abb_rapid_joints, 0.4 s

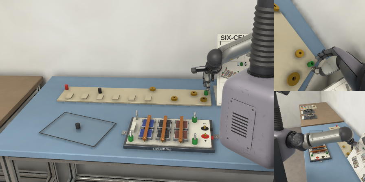R joints 133 67 21 104 53 54 -84, 501 -394 50, 2 -2 -100, 72 -70 3, 25, tips 12 21 105, 20 58 106, 5 58 106, -9 34 55. Torso joints 793. Base. Camera -297 663 694, 69 -57 -45, -65 -75 -5
MoveAbsJ [133.0,66.6,21.0,104.4,53.1,54.1,-83.9], vmax, fine, tool0;
g_MoveTo 24.6;
Set_thumb [12.5,20.8,104.6];
Set_index [20.4,57.7,105.5];
Set_middle [5.1,58.2,105.6];
Set_ring [-8.7,33.7,55.1];
Set_torso [793.2];
Set_base [0.0,0.0,0.0];

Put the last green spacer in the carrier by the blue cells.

MoveAbsJ [125.7,62.4,22.8,101.3,52.4,53.7,-75.3], vmax, fine, tool0;
g_MoveTo 24.5;
Set_thumb [12.6,20.6,104.6];
Set_index [20.4,57.8,105.5];
Set_middle [5.1,58.3,105.6];
Set_base [0.1,0.1,0.0];
